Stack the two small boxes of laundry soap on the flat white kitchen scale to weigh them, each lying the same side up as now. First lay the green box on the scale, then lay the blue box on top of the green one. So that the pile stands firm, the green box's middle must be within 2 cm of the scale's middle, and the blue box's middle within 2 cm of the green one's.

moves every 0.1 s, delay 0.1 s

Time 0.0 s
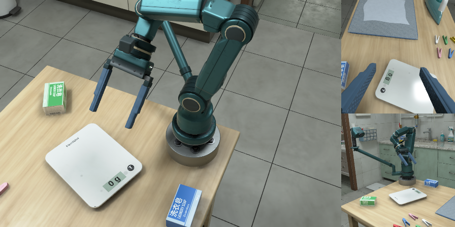C550 R465652376462568437411492546080

hold
R497501500499502500500
R492502500497505501500
R482505501494512502500
R471508502491519502500
R461512505489525502500
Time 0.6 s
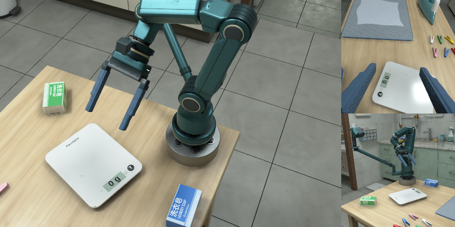C550 R461654376455564438416494554080

R455514508489529501500
R452516513490532500500
R451518518492534499500
R453519523495535498500
R455520526498535496500
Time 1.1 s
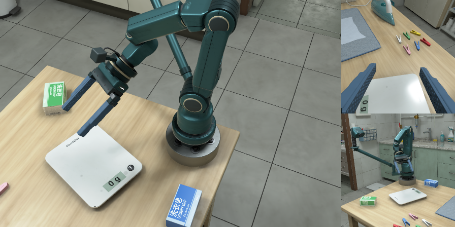C550 R440661381429555456450504587080

R460519528500534495500
R464518529501532495500
R469517530502531495500
R473517530502531494500
R477516531502532493500
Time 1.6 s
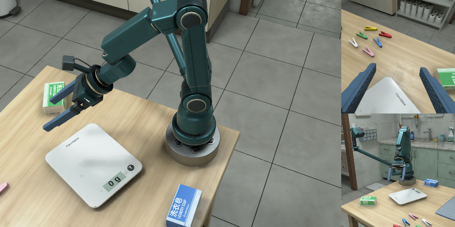C550 R423669394421562496499506600080

R479515532502533493500
R482515532502533493500
R485515531501533493500
R489515531499533493500
R491515530498533493500
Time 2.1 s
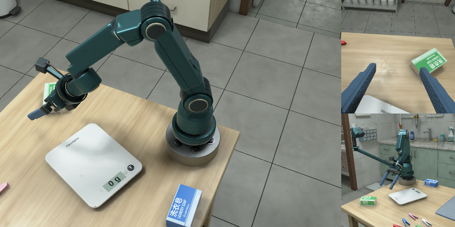C550 R414677408438570535549501587080

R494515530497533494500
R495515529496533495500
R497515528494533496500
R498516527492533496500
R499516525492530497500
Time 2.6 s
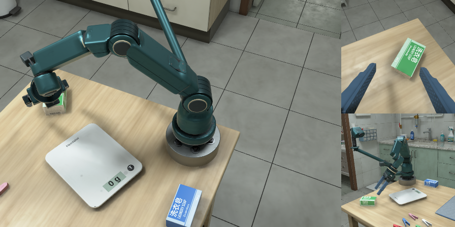C550 R412684422469578555586499550080

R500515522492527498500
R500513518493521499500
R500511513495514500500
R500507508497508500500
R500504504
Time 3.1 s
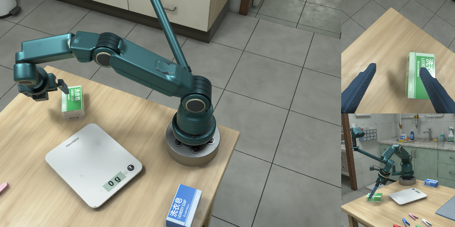C550 R412690430491585553598500517080

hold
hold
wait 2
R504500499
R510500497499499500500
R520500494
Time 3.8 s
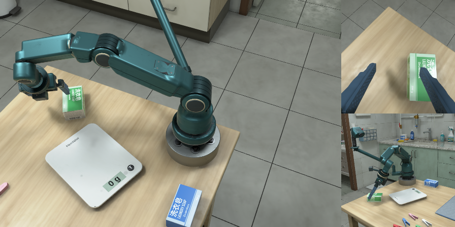C550 R412691431492585552599500515080

R529501492498498499500
R533503492498497499500
R530507495
R520514502498499500500
R509521509
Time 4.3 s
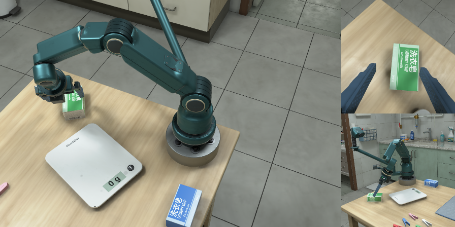C550 R424692428490586550598500519080

R501523512
R499520511
R498514508
R499509505
hold
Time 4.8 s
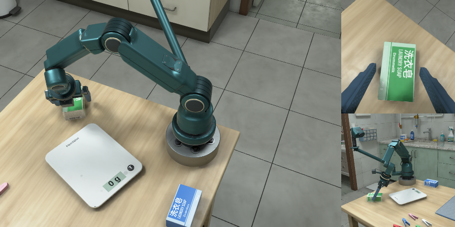C550 R426701432490587549598500519080

R500502501
hold
R500500500500500500466
hold
hold
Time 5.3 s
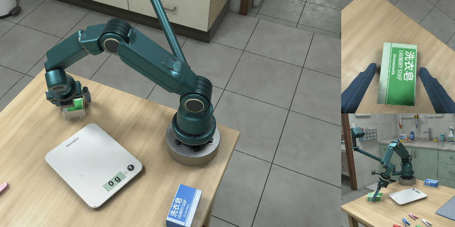C550 R425702433490587549598500519065

hold
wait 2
R500495500
R500488499500500501500
R502478494500498503500
R505472485501496504500
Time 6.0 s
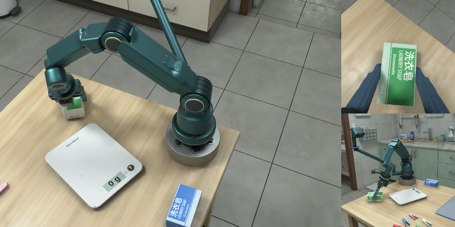C550 R426699433490587549598501519056

R511473470501492503500
R517480457500489500500
R522489448500485498500
R524497444500483497500
R524502442500481496500
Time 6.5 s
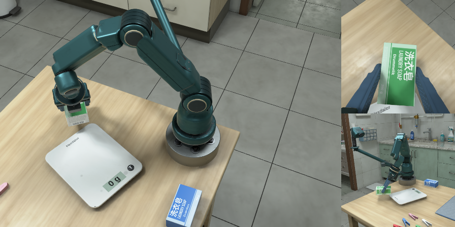C550 R432690416480586547594503535056

R524505443500480496500
R523505444500480496500
R522504447499480498500
R518502454499482499500
R515501462499484500500
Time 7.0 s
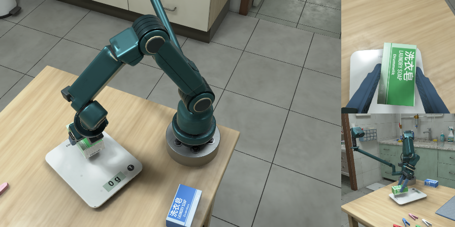C550 R442691391469586540579499562056

R511500472499489500500
R507500482499493500500
R503500491
R501500496500498500500
hold
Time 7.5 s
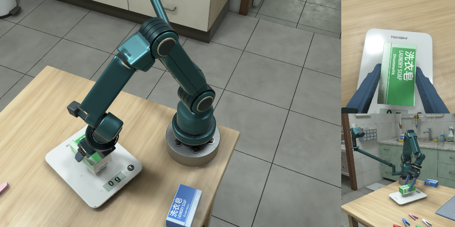C550 R446691381464587535570500572056

hold
hold
R500504500
R500509500
R500513500
R501514500
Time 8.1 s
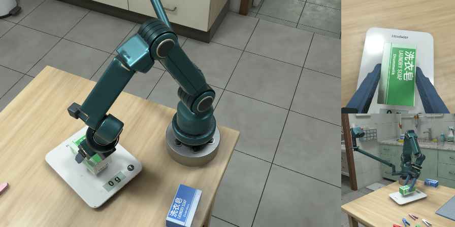C550 R446693381464587535569500572056

R500511500
R500507500
R500504500
R500502500500500500523
hold
